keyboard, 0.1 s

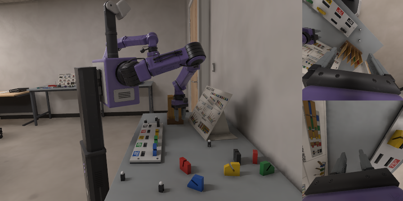R 164 366 1258, 0 100 0, -90 0 -43, 40. L 15 64 1491, 0 100 0, -44 0 90, 94. Base. Camera 472, -1 19 98, 100 5 0

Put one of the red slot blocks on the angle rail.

R> d5 r1 s8
